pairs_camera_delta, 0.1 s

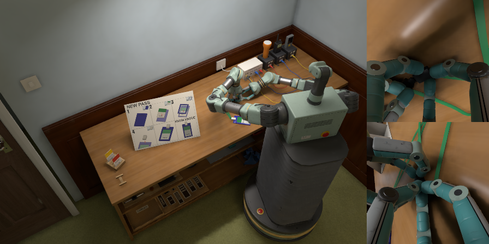R 400 -177 2204, -83 52 21, 49 47 73, 7, tips 0 -15 148, 6 -7 142, -7 -7 142. L 355 -151 2198, 7 66 75, -94 30 -18, 14, tips 0 12 131, 15 -6 133, -15 -6 133. Base. Camera 1569, -7 -66 -75

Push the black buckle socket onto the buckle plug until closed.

R: position x=+1 y=+13 z=+13 rotation rx=+0.0 ry=+1.1 rz=-0.7 grip=-7 thumb thumb_x=+0 thumb_y=+7 thumb_z=-3 index index_x=-2 index_y=+11 index_z=+2 middle middle_x=+3 middle_y=+11 middle_z=+2 | L: position x=+4 y=-2 z=+4 rotation rx=-0.1 ry=+0.1 rz=+0.0 grip=-14 thumb thumb_x=+0 thumb_y=-3 thumb_z=-2 index index_x=-11 index_y=+3 index_z=-6 middle middle_x=+10 middle_y=+3 middle_z=-6 | base forward=+0 left=+0 turn_left=+0.0
